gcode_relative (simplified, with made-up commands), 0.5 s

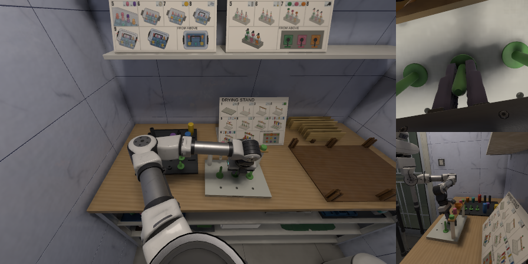R 635 -189 59, 25 -1 -97, -4 -100 0, 11. Base. Camera 255 -1 635, 76 -1 -65, -1 -100 0

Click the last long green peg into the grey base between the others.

G91 G1 X0.0 Y0.2 Z-11.6 A0.0 B0.0 C0.0 S0.0
